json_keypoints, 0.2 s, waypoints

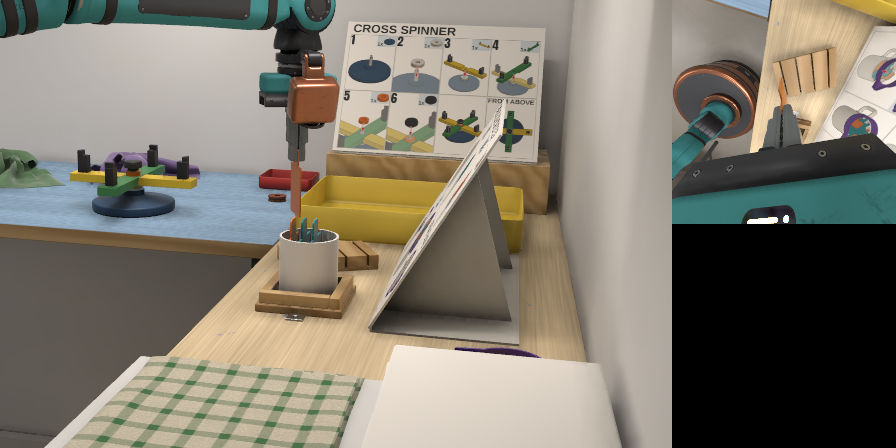R 504 304 183, 0 0 -100, 98 21 0, 1. Camera 443 -1107 422, 9 97 -24, 100 -8 3
{"arm": {"points": [503.9, 304.5, 302.7, 493.3, 301.8, 182.7, 513.9, 306.2, 182.7]}}

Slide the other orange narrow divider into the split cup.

{"arm": {"points": [518.2, 228.8, 359.8, 507.7, 228.6, 239.8, 527.9, 228.3, 239.8]}}
